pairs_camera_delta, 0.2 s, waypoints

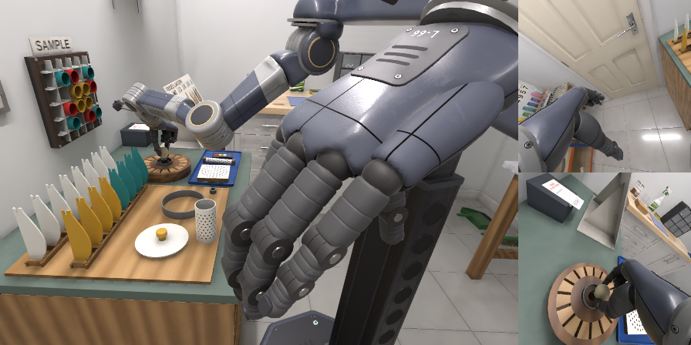R -346 -81 1018, -6 89 45, 27 -42 87, 15, tips 16 27 124, 15 69 125, 7 45 63, -10 43 56, -22 42 50. L 44 49 191, -5 89 45, 93 -12 34, 96, tips 15 12 123, 21 -106 124, 4 -106 125, -13 -107 122, -28 -104 102. Base. Camera 485, 5 -89 -44

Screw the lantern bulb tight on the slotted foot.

R: position x=+1 y=-1 z=+0 rotation rx=-0.7 ry=+12.6 rz=+6.2 grip=-15 thumb thumb_x=+0 thumb_y=+9 thumb_z=-2 index index_x=+2 index_y=-13 index_z=-2 middle middle_x=+0 middle_y=+0 middle_z=+0 ring ring_x=+0 ring_y=+0 ring_z=+0 little little_x=+0 little_y=+0 little_z=+0 | L: position x=+0 y=+0 z=+0 | base forward=+0 left=+0 turn_left=+0.0
